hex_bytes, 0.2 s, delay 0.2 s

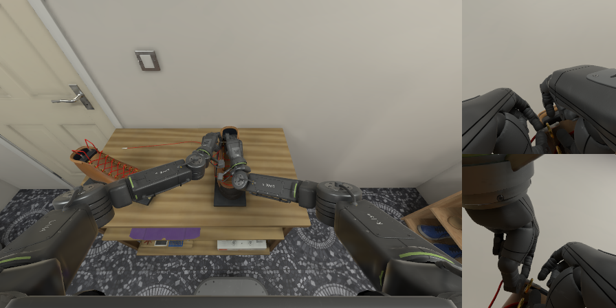R -23 528 508, -32 44 84, 0 -88 47, 6, tips 14 26 91, 15 53 91, 6 36 62, -9 34 55, -18 32 50. L -43 532 511, 38 71 59, 2 63 -78, 0, tips 15 -31 90, 16 -44 92, 6 -37 54, -8 -35 49, -18 -35 44. Base. Head 0 50. Camera 715, 0 77 64, 100 0 0

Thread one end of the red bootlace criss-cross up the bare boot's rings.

800800800800800800F1D7FF8198007FD7E37F7800800800800800800800800800800800800800800800FFF800800800800800800800800800800800800800800800800800800800800
